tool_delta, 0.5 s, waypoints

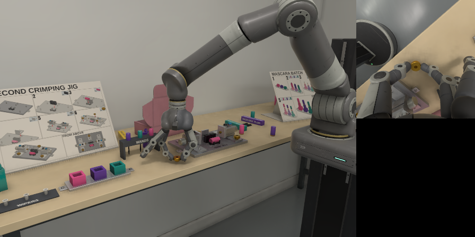R -2 397 942, 0 100 0, -99 0 13, 22, tips 0 -23 176, 30 118 162, 0 22 178, -30 114 166. Base. Camera 1283, 0 27 96, 100 0 0

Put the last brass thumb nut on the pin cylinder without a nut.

R453460449499498467485t500509497i500485510m500487496r500494504 B500500500
